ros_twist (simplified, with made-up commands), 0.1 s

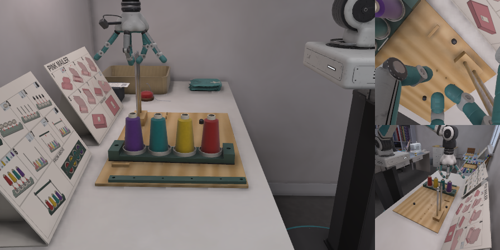R 723 -71 272, 0 1 -100, -21 -98 0, 23, tips 0 -24 145, 110 -36 132, 10 14 145, -10 14 145, -110 -36 132. Base. Camera 562 1058 471, -1 -94 -35, -100 1 1

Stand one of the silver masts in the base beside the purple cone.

twist: {linear: {x: 0.005, y: -0.078, z: 0.051}, angular: {x: -0.04, y: -0.01, z: 0.03}}
gripper: {position: 0.025}
thumb: {thumb_x: 0.000, thumb_y: 0.000, thumb_z: 0.000}
index: {index_x: 0.000, index_y: 0.000, index_z: 0.000}
middle: {middle_x: 0.000, middle_y: 0.000, middle_z: 0.000}
ring: {ring_x: 0.000, ring_y: 0.000, ring_z: 0.000}
little: {little_x: 0.000, little_y: 0.000, little_z: 0.000}
cmd_vel: {linear: {x: 0.000, y: 0.000}, angular: {z: 0.00}}
